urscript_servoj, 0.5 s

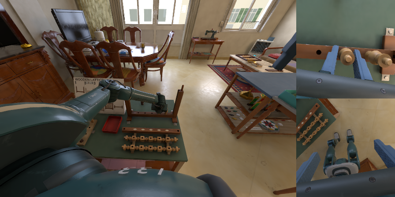R joints 152 27 -121 88 -38 97 -131, 393 -138 590, 0 0 -100, 0 -100 0, 110. L joints 72 30 -105 68 -125 54 -103, 602 243 73, 39 16 -91, 35 -94 -1, 30. Torso joints 483. Base. Head 31 41. Camera 101 44 659, 65 39 -65, 52 -86 0
servoj([2.6581, 0.4699, -2.1105, 1.5440, -0.6558, 1.6967, -2.2807]) # right
rq_move(0) # right
servoj([1.2489, 0.5320, -1.8306, 1.1897, -2.1764, 0.9391, -1.7962]) # left
rq_move(186) # left
set_torso([0.483])
set_base([0.000, 0.000, 0.0000])
set_head([0.5410, 0.7073])

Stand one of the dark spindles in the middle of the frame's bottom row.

servoj([1.2595, 0.5469, -1.8312, 1.2524, -2.1956, 0.9883, -1.7255]) # left
rq_move(166) # left
set_base([0.000, 0.000, 0.0002])
